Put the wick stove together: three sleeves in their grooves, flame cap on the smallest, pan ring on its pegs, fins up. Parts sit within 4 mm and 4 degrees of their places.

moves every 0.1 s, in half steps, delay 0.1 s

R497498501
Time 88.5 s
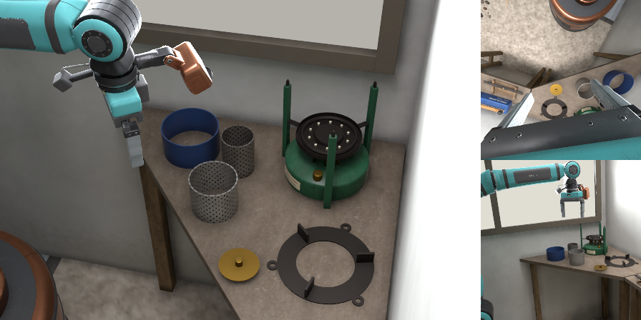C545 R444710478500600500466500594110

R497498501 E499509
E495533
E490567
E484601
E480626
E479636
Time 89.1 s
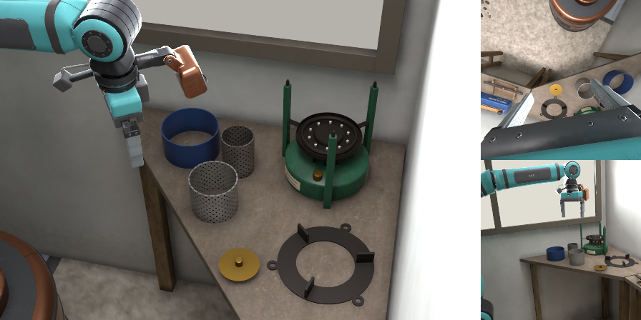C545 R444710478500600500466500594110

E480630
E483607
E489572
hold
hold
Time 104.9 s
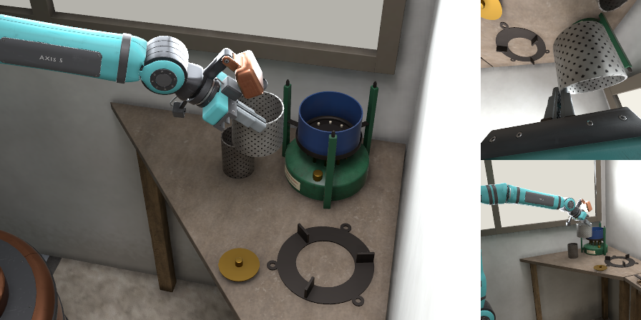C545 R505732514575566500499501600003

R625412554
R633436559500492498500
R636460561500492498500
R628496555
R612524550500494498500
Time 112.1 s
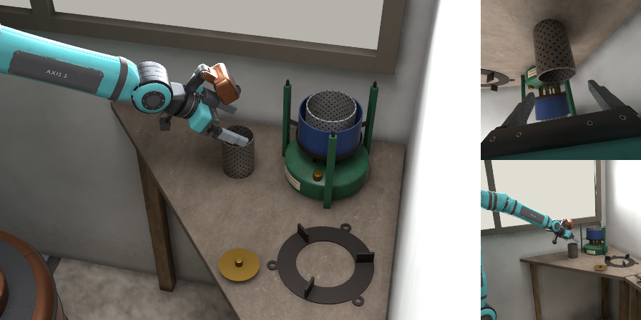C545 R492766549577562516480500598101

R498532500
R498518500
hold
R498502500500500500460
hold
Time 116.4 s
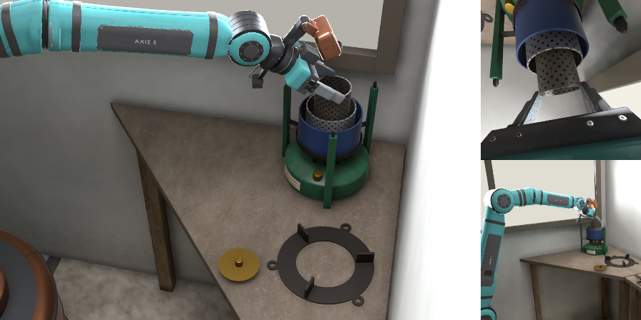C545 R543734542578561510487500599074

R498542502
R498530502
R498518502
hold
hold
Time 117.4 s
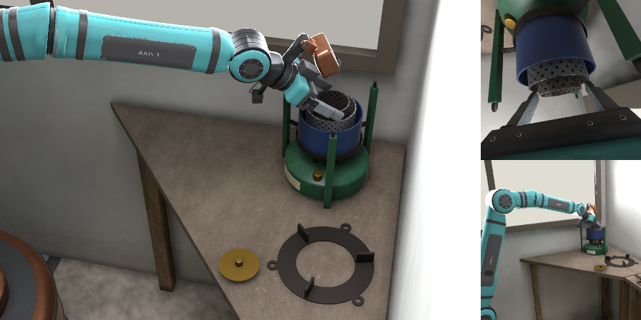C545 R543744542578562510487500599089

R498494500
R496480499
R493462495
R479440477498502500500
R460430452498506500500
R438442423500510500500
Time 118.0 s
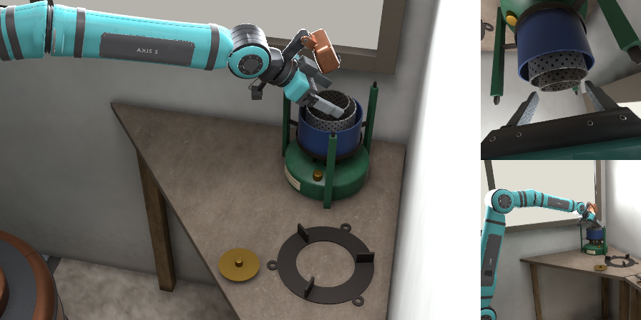C545 R542742542578562510487500599089

R420466401500512502460
R410500387500514504460
R407524382499514506461
R409546384499516508500
R411560386500516508500
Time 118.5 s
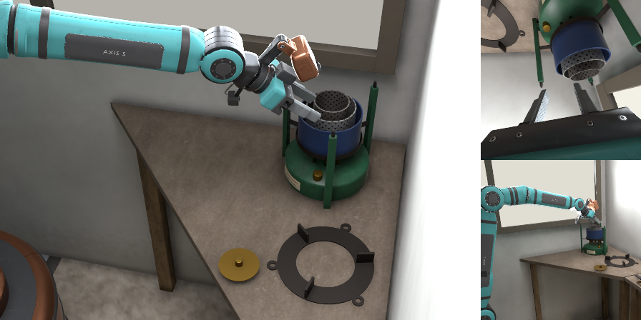C545 R528735524578563504494500600041

R413572388500516508500
R414578392500516508500
R416584394500516508500
R418588397500516508500
R420592399500516508500
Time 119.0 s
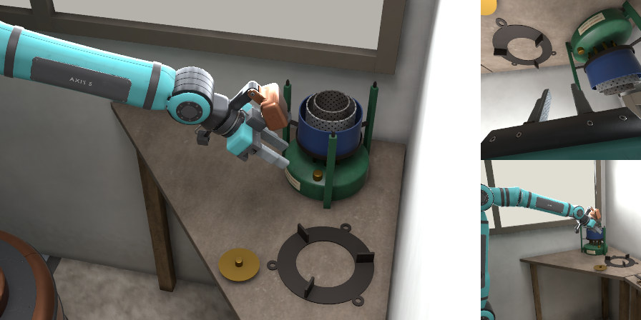C545 R513749503575566497504500600040

R420594401500516508500
R422598402500516506500
R426600407501516506500
R436602419500514504500
R448596435501512504500
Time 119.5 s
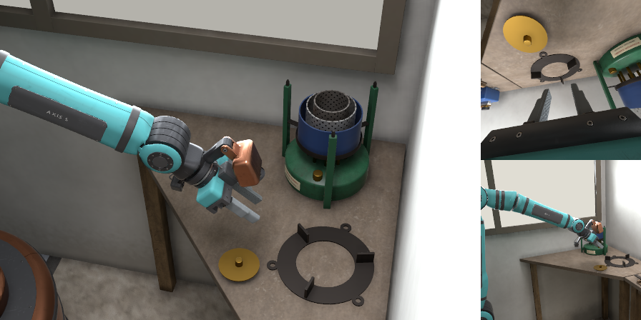C545 R498767484571570490514500599040

R463582457
R477562474498506502500
R488536488
R493518495
hold
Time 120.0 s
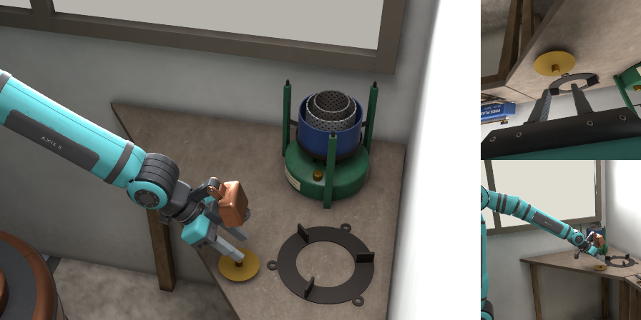C545 R492782475569571486520500598040

hold
hold
hold
R498506500
R500518500500500498500
R500532500
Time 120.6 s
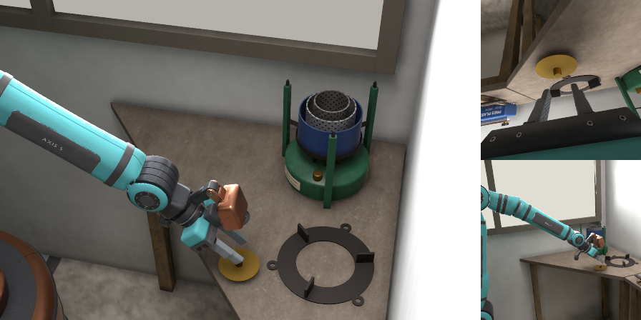C545 R491783475569571486520500598040

R500540500
R498540500
R498532500
R498520500
hold
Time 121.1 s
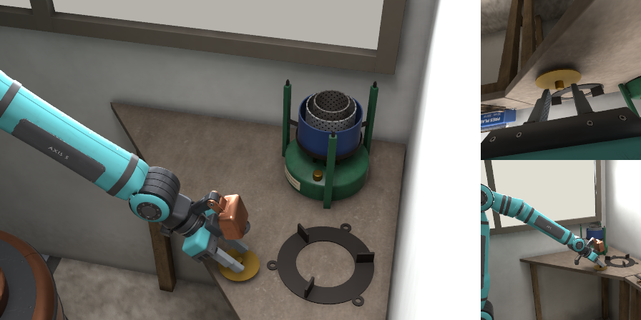C545 R492791475570570486520500598040

hold
R498498500502500500460
hold
hold
hold
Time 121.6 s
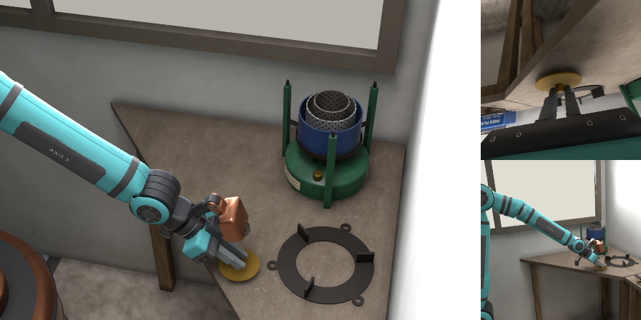C545 R492792475570570486520499598014

hold
hold
R498478502
R501456506
R510420518500496500500
R524394536498494500500
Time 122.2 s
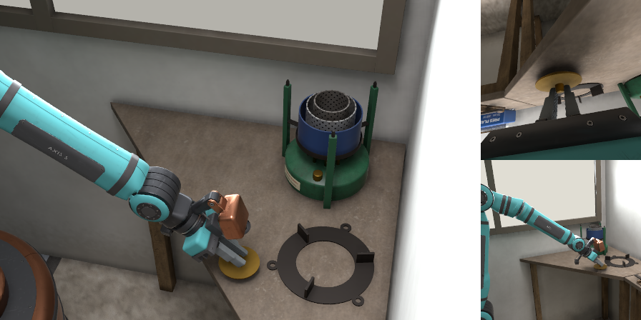C545 R492789475570571486520499598014

R538378558500490500500
R551374576500488500500
R560376587500486498500
R566380595500484498500
R569384599500484498500
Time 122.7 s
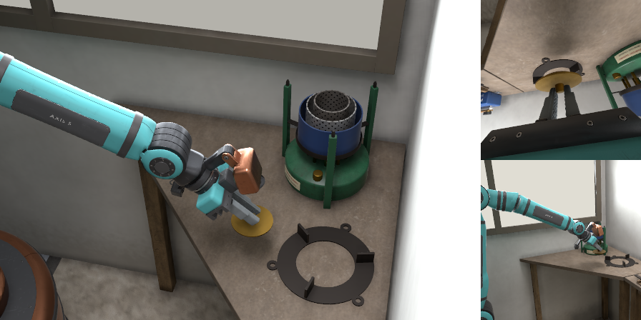C545 R499770485570571490514500599014

R571386602500482498500
R573388603500484500500
R573390602500484500500
R574392604502484500500
R574394605502484498500
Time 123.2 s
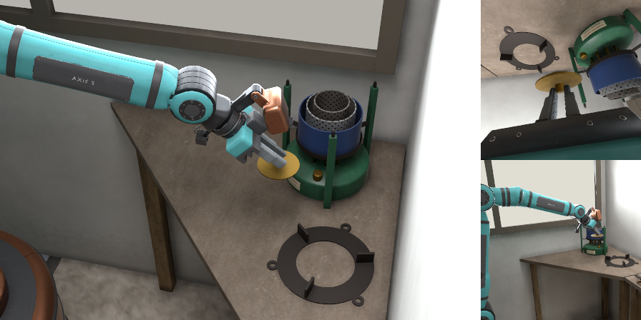C545 R514747505570571498503500600014

R578398608502484498500
R582408612500484498500
R588424618500486498500
R589446620500486498500
R585480613500486498500
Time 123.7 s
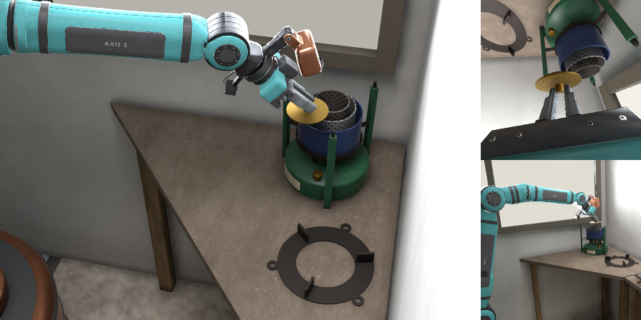C545 R528731524571571504494500600014

R577512600500488498500
R555532573
R533538546502494500500
R513526524
R503514508
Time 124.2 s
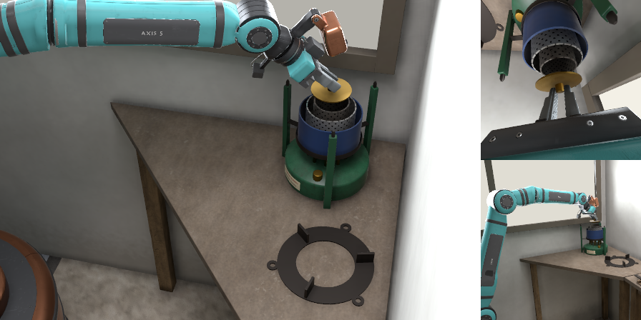C545 R542733542570571509487500599014

hold
hold
hold
hold
R500508502498500498500
R500518502
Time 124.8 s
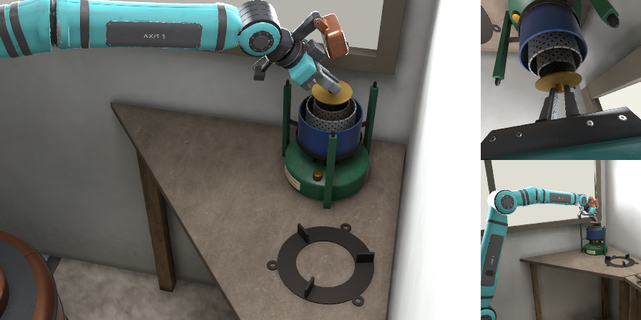C545 R543734542570571510486499599014

R500526502
R500528500
R498524500
R498520500
hold
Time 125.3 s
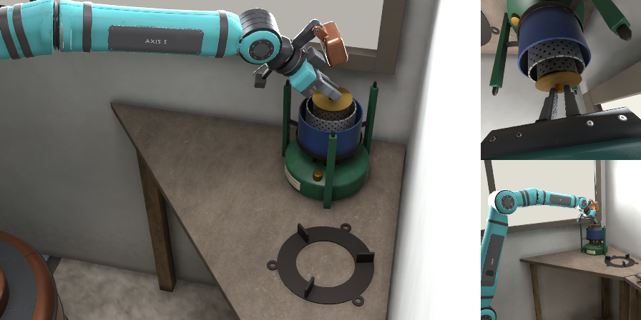C545 R543739542571570510486500599014

hold
hold
R498500502500500500514
hold
hold
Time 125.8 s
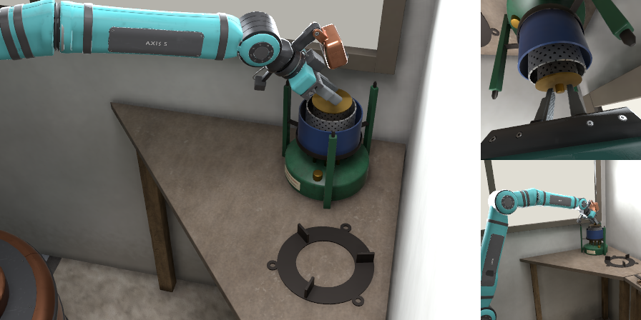C545 R543741542571570510486500599028

hold
R498494500
R498480500
R501462494
R508442471500504500500
R516434442500506500500
R523448404500510500500
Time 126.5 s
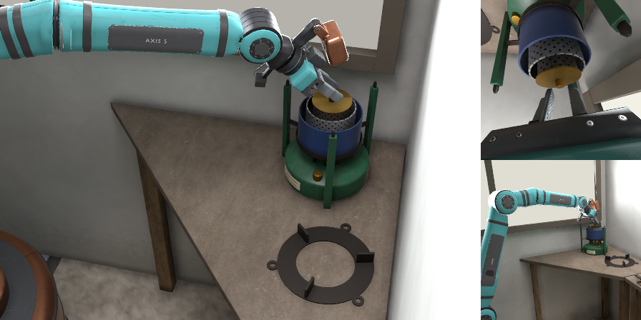C545 R543738542571570510486500599028

R526470376500510498504
R522504358500512498500
R514532355500510498500
R508558358500508498500
R506574366498508498500
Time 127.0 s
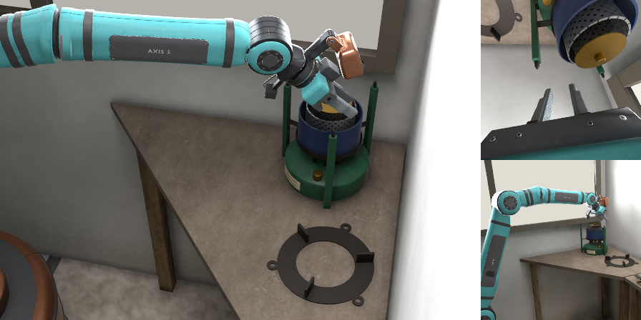C545 R548733520571570505493500600032

R504588374498506498500
R504600382498506498500
R507610390
R510616396500504498500
R517622405
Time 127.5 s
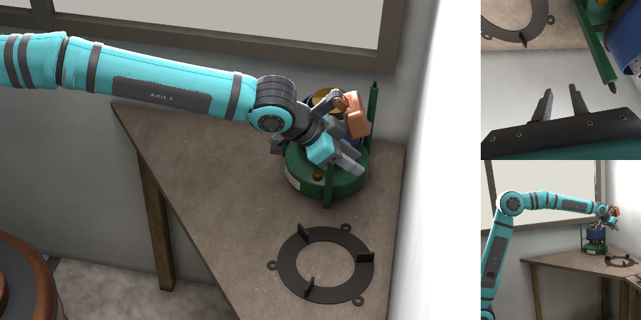C545 R550749496572569502497500600032

R523622413500502498500
R526618425500504498500
R528608439
R523588457
R516564472
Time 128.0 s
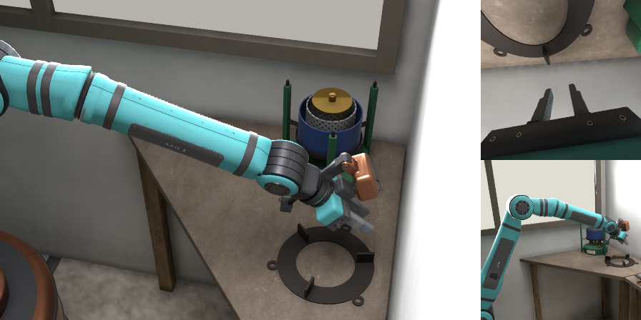C545 R554770481573568502498499600032

R508538486
hold
hold
hold
hold
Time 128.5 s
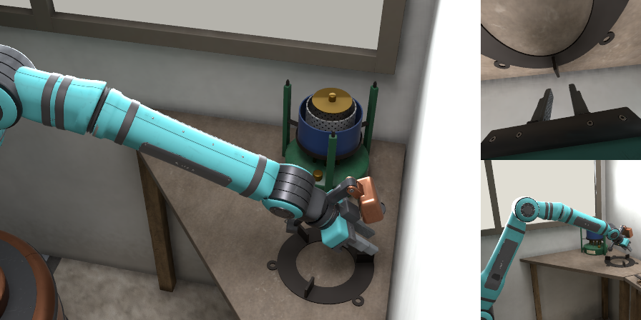C545 R556781476573568501499500600032

R498512500
R498528500498502500500
R498548500
R498558502
R498556502
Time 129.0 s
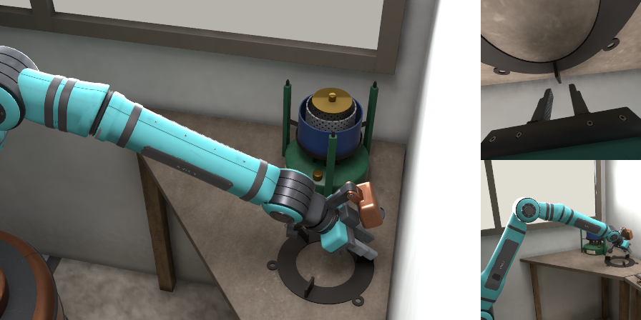C545 R556785476573568500500500600032

R498546502
R498528500
hold
hold
R498500502500500500468
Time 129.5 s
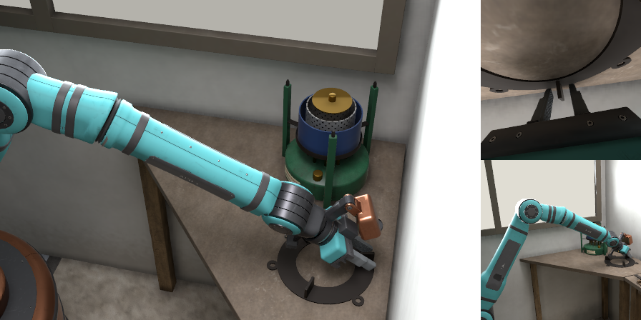C545 R557794476573568500500500600032

R498498502
hold
hold
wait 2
R498478500
R496456500
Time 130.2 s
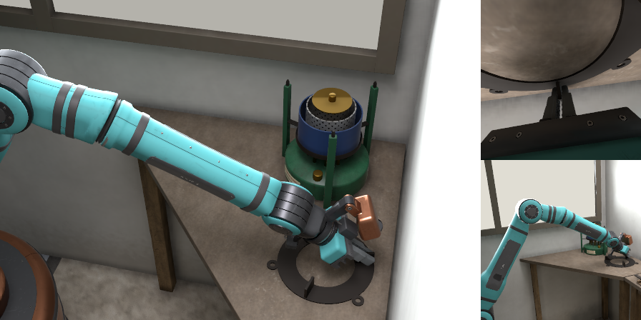C545 R557794476573568500500500600006

R490418500500502500500
R480386502500506500500
R470360502500514502500
R462350502500520502500
R456344503500528502500
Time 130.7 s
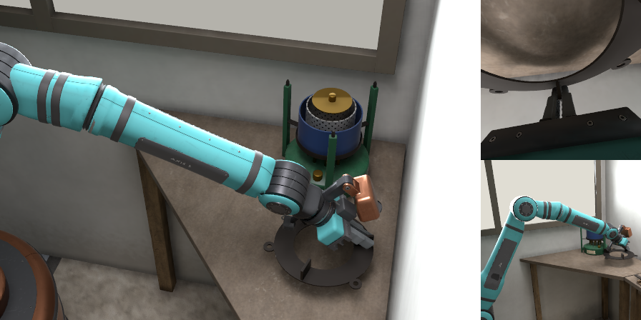C545 R554777476573568497504500600006

R452344504500532502500
R451344510500536500500
R452344516500538500500
R458348528500538500500
R467350544498538500500
